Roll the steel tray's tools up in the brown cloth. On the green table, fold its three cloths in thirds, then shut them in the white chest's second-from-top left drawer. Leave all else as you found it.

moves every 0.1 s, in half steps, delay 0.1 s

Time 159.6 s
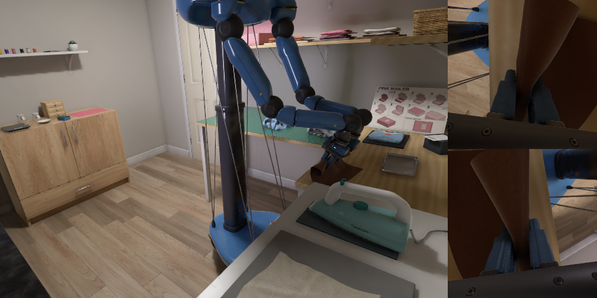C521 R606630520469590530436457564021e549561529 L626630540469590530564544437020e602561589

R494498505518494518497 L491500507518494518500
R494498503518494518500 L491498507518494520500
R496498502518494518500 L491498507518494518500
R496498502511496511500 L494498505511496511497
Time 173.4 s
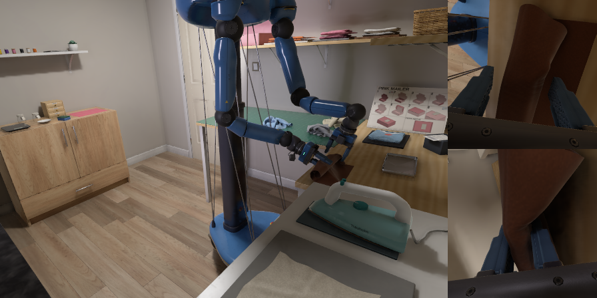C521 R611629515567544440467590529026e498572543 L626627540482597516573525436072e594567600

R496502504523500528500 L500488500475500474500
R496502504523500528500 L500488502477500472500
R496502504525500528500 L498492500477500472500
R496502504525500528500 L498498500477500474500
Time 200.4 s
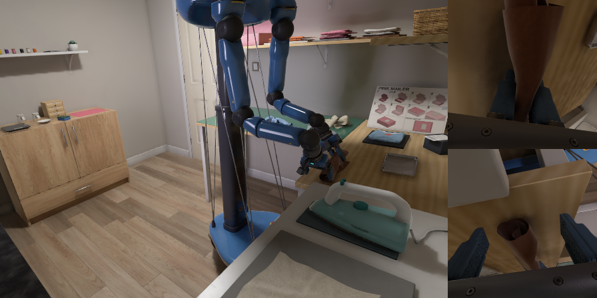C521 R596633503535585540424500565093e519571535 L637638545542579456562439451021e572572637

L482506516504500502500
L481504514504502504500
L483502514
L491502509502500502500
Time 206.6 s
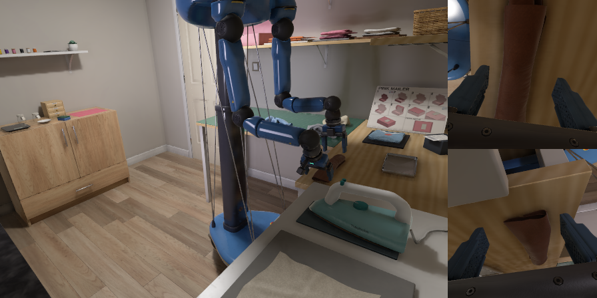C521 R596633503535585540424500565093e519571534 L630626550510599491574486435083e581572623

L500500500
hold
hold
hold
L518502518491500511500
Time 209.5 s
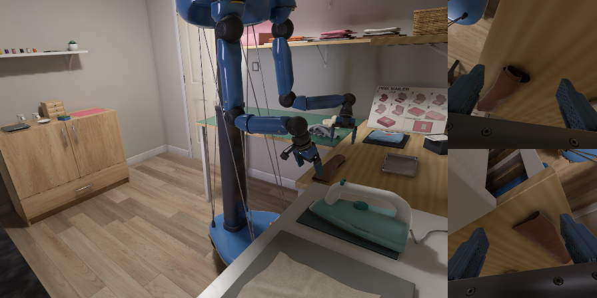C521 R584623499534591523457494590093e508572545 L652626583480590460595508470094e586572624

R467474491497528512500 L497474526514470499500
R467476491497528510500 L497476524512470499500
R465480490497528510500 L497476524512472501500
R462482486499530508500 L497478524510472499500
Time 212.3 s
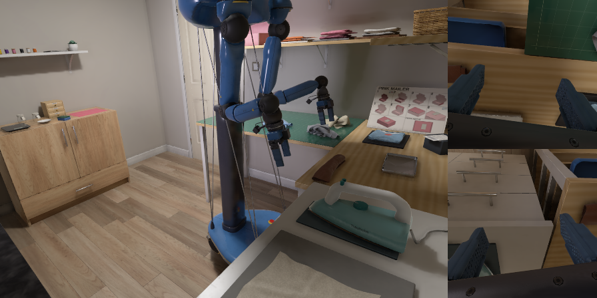C521 R557608491524596490544499590093e504570564 L645609622517596479571503570094e557571635

B492506562
B491507568
B491508572
B490508575
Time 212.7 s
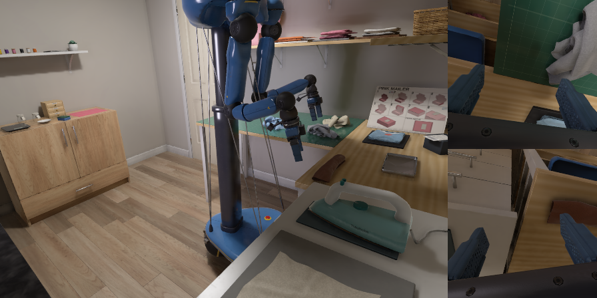C521 R579608505526596495524499597093e511570565 L636609651521596483554503584094e546571647

B489508578
B489509580
B490509581
B490509581
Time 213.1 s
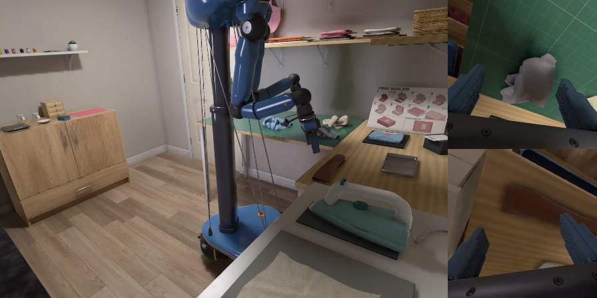C521 R598608525526596501499499600093e519570568 L619609682525596489533503594094e532571655

B489508581
B489508579
B490508577
B490508573
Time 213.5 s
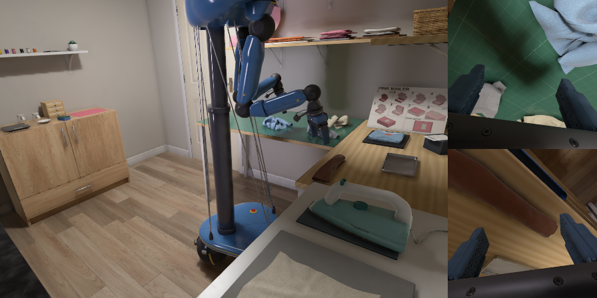C521 R611608547525596507478499598093e523570571 L598609704526596494511503599094e521571659

B491508569
B492507565
B493506560
B493506553
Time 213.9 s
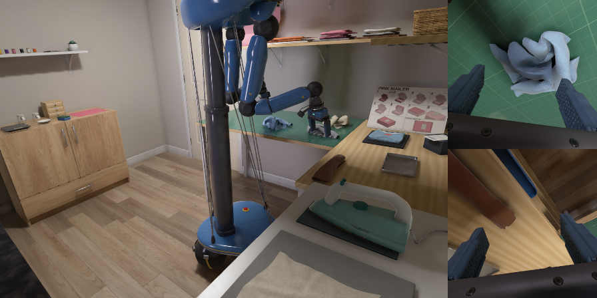C521 R619608571523596512457499590093e528570575 L572609722527596500490503599094e507571661

B494505546
B495504539
B496504532
B497503524
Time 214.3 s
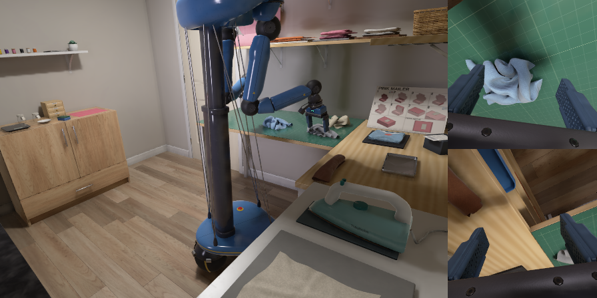C521 R621608588521596516445499583093e531570579 L553609730527596504475503597094e497571661

B498502516
B499501508
B501501507
B505501519
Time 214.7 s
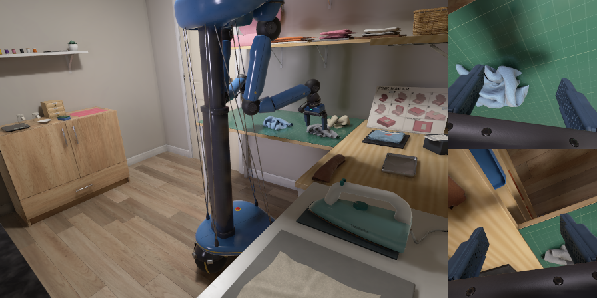C521 R621608595520596517440499580093e532570581 L545609733527596505470503595094e493571661

B510502536
B514503551
L502502506 B517504560
B518504565
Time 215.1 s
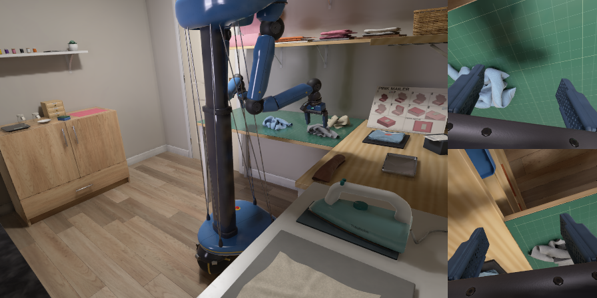C521 R627608611518596520431498572093e542570588 L534609739526596509459503591094e492571662

B517504564
B515503557
B512503545
B508502530
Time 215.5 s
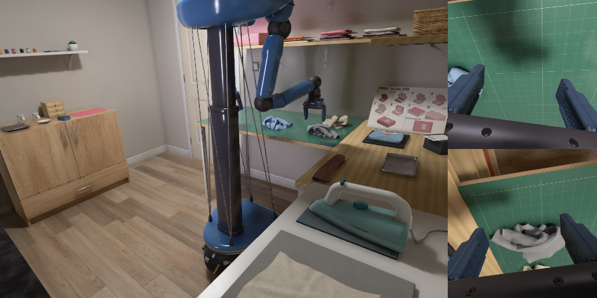C521 R632608637515597522420499560093e550570597 L519609747524596513444503583094e490571663

B503501513
hold
R500498496500500500500
hold
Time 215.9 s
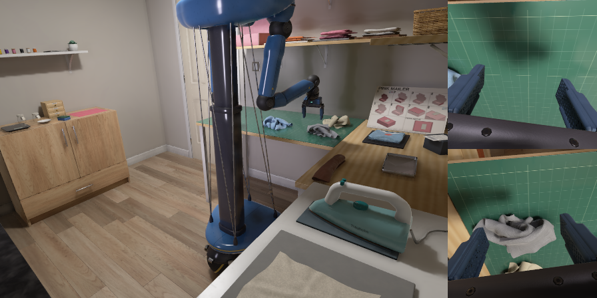C521 R632608645513597523416499555093e553570601 L514609749523596514440503580094e489571663

R500500500
hold
hold
hold
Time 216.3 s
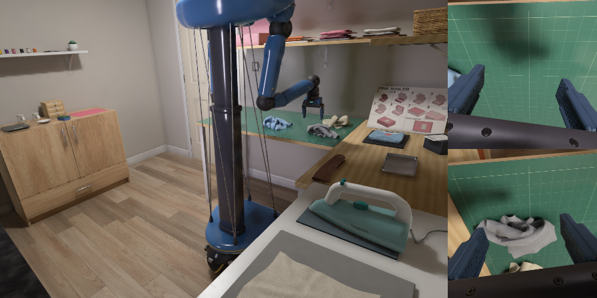C521 R632608644513597522417499555093e553570600 L514609748523596514440503580094e489571663

hold
hold
E494499
E471497
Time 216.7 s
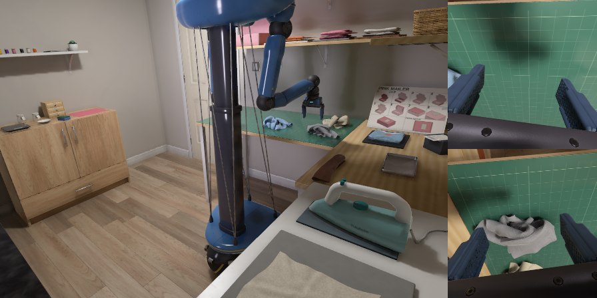C521 R632608644513597522417499555093e553570601 L514609748523596514440503580094e489571663

E439495
E409492
E394491
E398491
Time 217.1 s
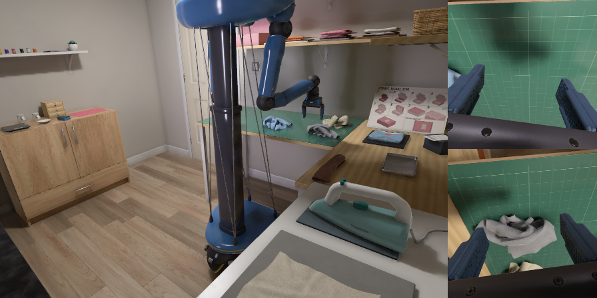C521 R632608644513597522417499555093e553570601 L514609748523596514440503580094e489571663

E421493
hold
hold
hold
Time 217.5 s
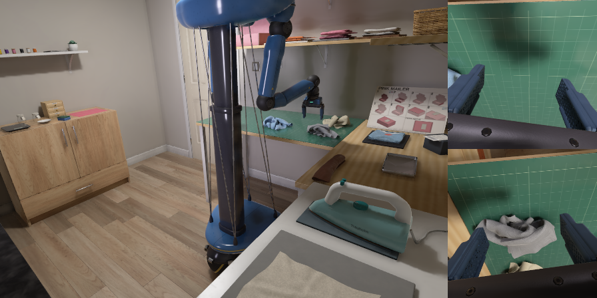C521 R632608644513597522417499555093e553570600 L514609748523596514440503580094e489571663

hold
hold
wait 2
R495506528497486500500 L523506502500514503497
R492514558494470500497 L545512506501528507494
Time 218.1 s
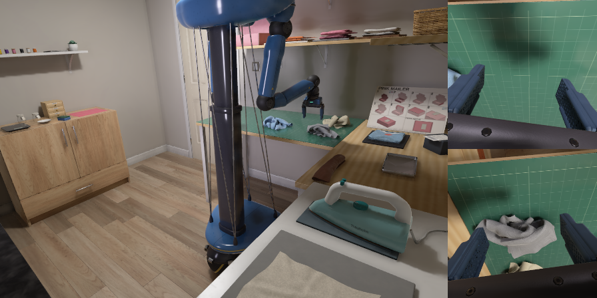C521 R632608644513597522417499555093e553570601 L514609748523596514440503580094e489571663

R493516568493466498500 L552516508501532507500
R494516566493466498500 L552516508500532506491
R491516566494466500500 L551514506501532507500
R490516565494466500500 L551514506502532506497
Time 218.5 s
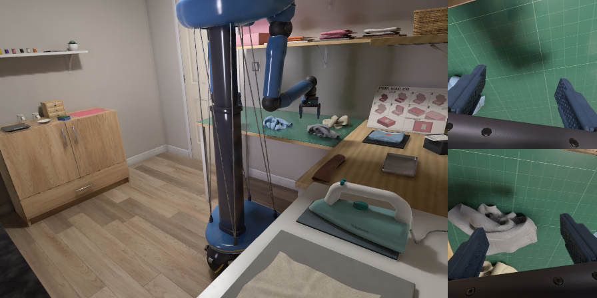C521 R631611658509598520406502534093e561571601 L524612750521597509459500591084e488572669

R491516563494466500497 L552514505501532504500
R493514565494466500500 L551514506500532506497
R491514566494466500497 L549514508501532507500
R491516566494466500500 L552514508501532507497
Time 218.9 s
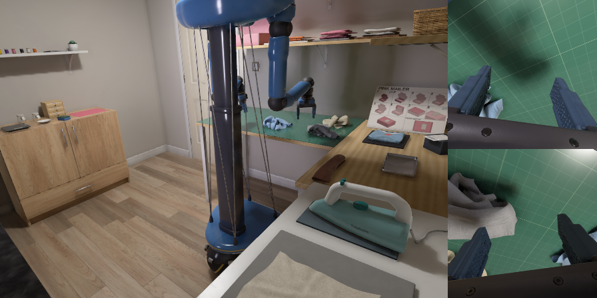C521 R629615672505598517400504508087e571572607 L536616751518598505483498598078e490572677

R493516565494466500497 L552514508501530507500
R493516565496466498500 L549514508502530506497
R491514563496466498497 L551514506501532504500
R491514563493466498500 L551514506500532506497
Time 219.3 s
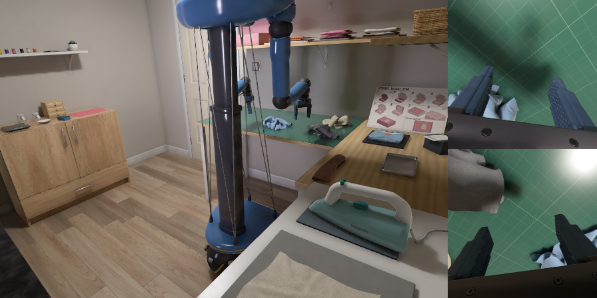C521 R627619689502599513403504478078e580572619 L548620753513599503510496599072e497572687

R491514563493466498497 L549514508501532507500
R493516565494468500500 L549514508501532507497
R493516565494468500497 L549514508500532506500
R493514565494466500500 L549512508501532504497
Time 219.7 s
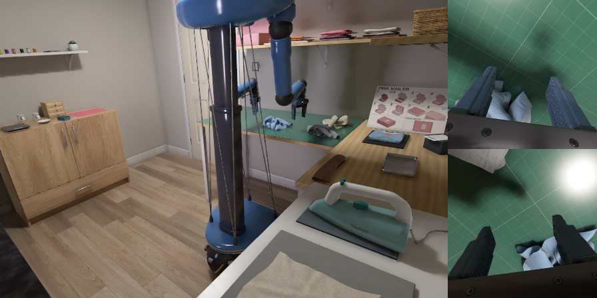C521 R625622701500600508410503457075e584570628 L558623754508600500531497595066e502571693

R491514563494466500497 L549512508502530506500
R491514563493466498500 L549514508501530507496
R493514565495466497497 L552514508501532507500
R496514559496470498500 L546512507502530506500
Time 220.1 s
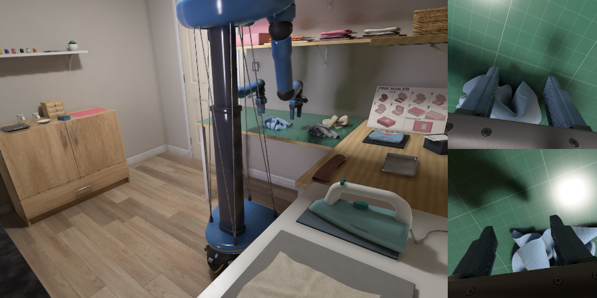C521 R623626715499600502424501435069e589565642 L569626756503600500553499585059e511568700

R496508535497482500497 L528506505500518503500
L508502501
R499498498500498500497
hold
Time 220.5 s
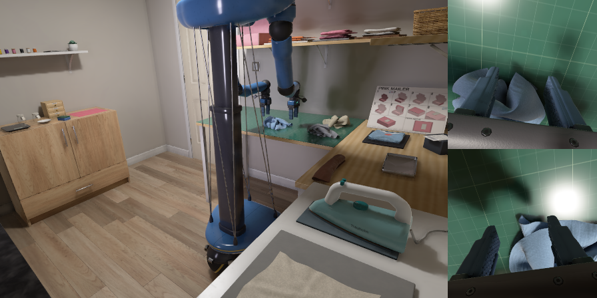C521 R623628724500600499435500424060e591560651 L576628757500600499565501576059e517566703

hold
L499496480500486500500
L498492462500472500500
L497490454500468500500
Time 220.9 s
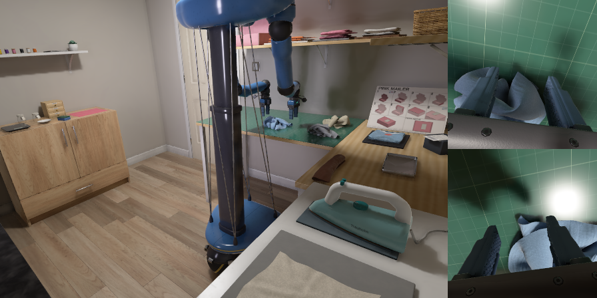C521 R623628724500600499435500424060e591560651 L575627754500600499559500581059e515567700

R499498498 L496490453500468500497
L496490453500470500500
L496490456500470500500
L496492456500468500500
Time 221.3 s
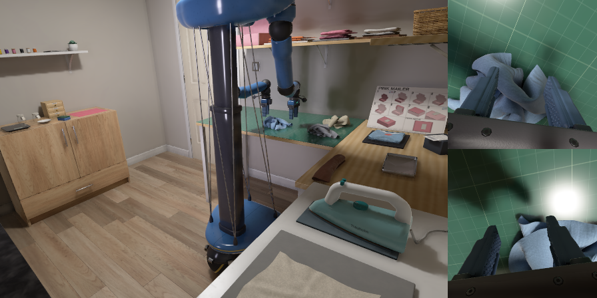C521 R623628723500600500435500424060e591560651 L575625745500600500541500591059e512569696

L499492456500468500500
L500494455500468500500
R500500500500500500497 L502496453500468500496
R498502501500496500500 L507500454500468500500
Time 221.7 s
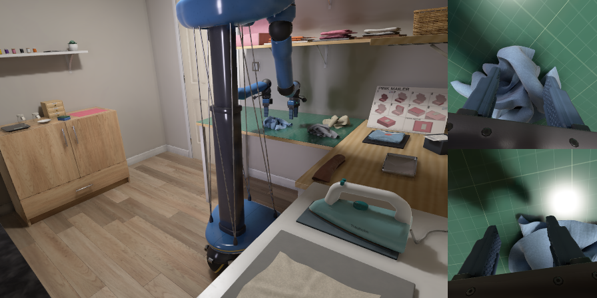C521 R623628724500600499435500424060e591560651 L574623734500600501514499599052e507571690

R495504504500494500500 L513506454498466501500
R494506505500492500497 L517510453497464500500
R495508504502490499497 L520512453499464498496
R495506504503490500500 L522514452500464500500
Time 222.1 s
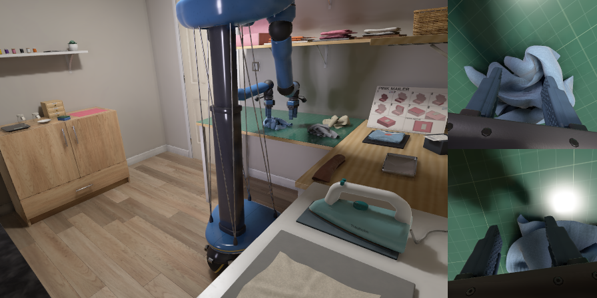C521 R622629724500600499439499421057e591560652 L577625725500600500491500600052e507571688

R495506504500492500497 L522514452500464500500
R495506504500492500500 L522512452500464500500
R495506504500490500497 L520512453499462498496
R494506502500490500500 L520512453499462498500
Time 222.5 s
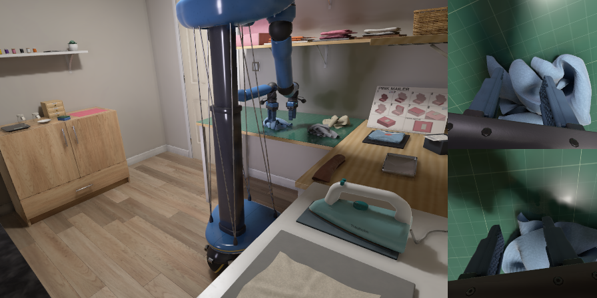C521 R621630725500600500445500416048e591560652 L582628713500600500461499592044e508571685

R495504504500492500497 L520512456500466500500
R496504501 L513506473500480500500
hold
hold
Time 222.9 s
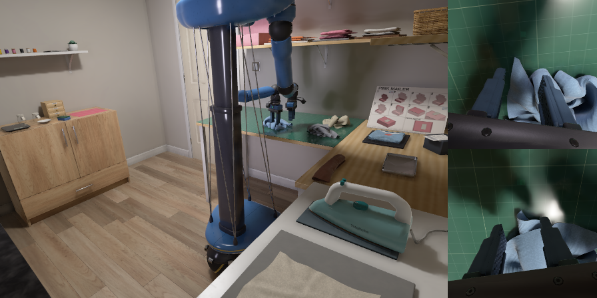C521 R620631726500600500449500414045e590559653 L586630706500600501444499583044e509571685

hold
hold
R500516497500500500495 L503520497500496500496
R500534497500500500491 L506540495500490500491
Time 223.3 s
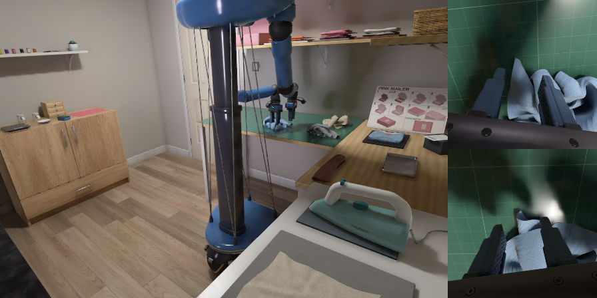C521 R620631726500600500449500414045e590560653 L586630706500600500443500583044e509571685

R500540497 L506544495500488500500
R500536497 L505542496500490500500
R500528497 L503532497499494498500
R500518500 L502520499
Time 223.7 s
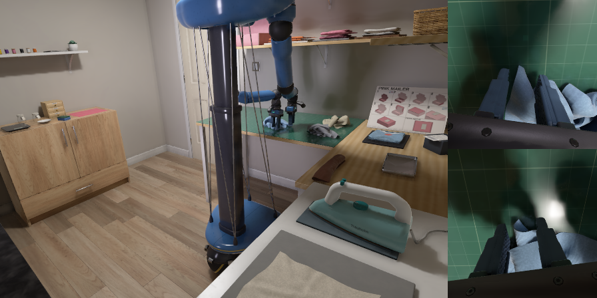C521 R620639725500600500449500414036e591559654 L587639705499600500437499578035e510570685

R500514500 L500516500
R499514498 L500514500
R499510498 L500508500
hold
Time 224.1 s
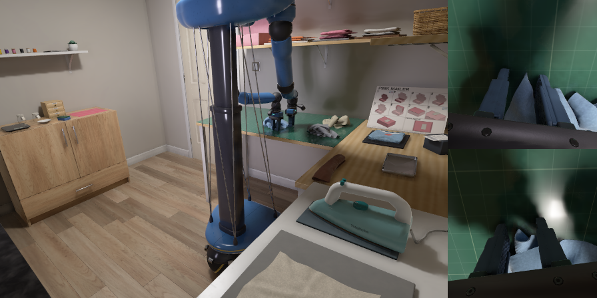C521 R620643725500600500449500414036e591558655 L587643705500600500437500577035e511570685

hold
hold
R500502500500500500492 L500500500500500500493
hold
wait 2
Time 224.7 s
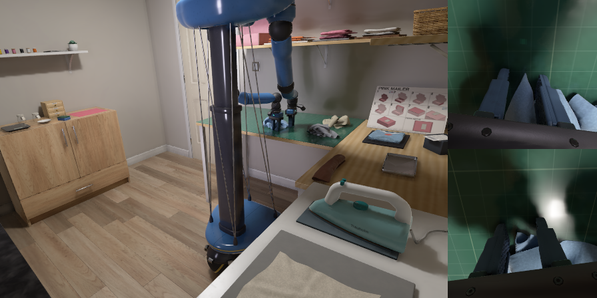C521 R620643725500600500449500414037e592558655 L587644705500600500437500577031e511570685

hold
hold
R500502500500500500493 L500500500500500500493
hold
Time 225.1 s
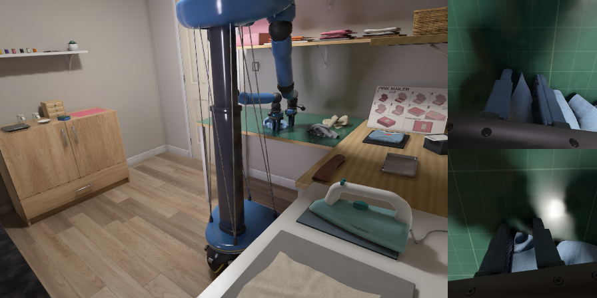C521 R620643725500600500449500414023e592558655 L587644705500600500437500577022e511570685

R501502502502500499497
hold
R500502500500500500495 L500498500500500500493
hold
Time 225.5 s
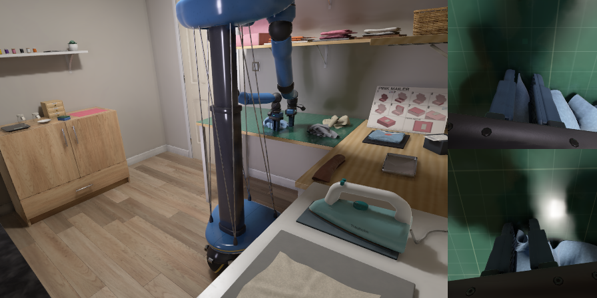C521 R620643725500600500449500414015e592558655 L587644704500600500437500577015e511570685

R500502500500500500497
hold
R500502500500500500496 L500500500500500500493
hold
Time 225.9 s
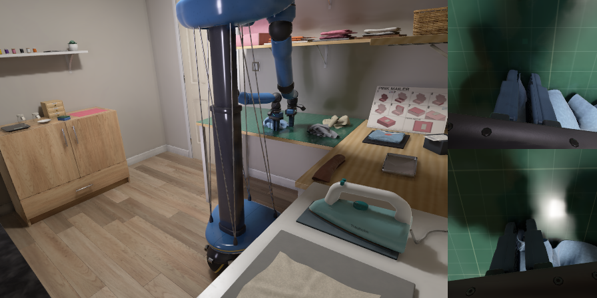C521 R620643725499600500449500414011e592558655 L587644704500600500437500577013e511570685

hold
hold
R502502499499500498495 L501500502500500500494
R502502499499500498495
L500500500500500500494
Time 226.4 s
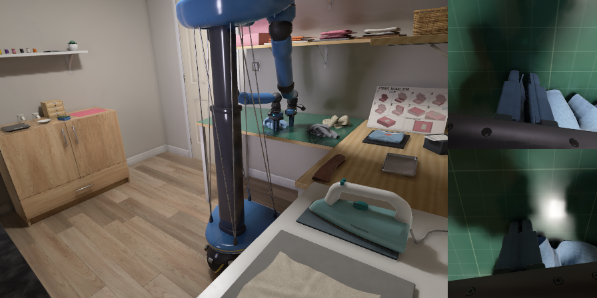C521 R620644725500600500450500414003e592558655 L587644705500600500437500577012e511570685

L500500500500500500494
L500500500500500500495
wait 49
R500482500 L498480504500506500500
R500464500 L497462508500512500500
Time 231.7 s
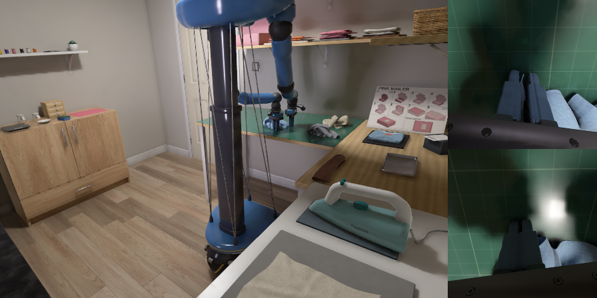C521 R620643725500600500450499414003e592558655 L587643705500600500437500578011e511570685

R500456500 L497456508500514500500
R499454498 L495454507501516502500
R499452498 L494454508501516502500
R500454497502502499500 L493456514501516502495
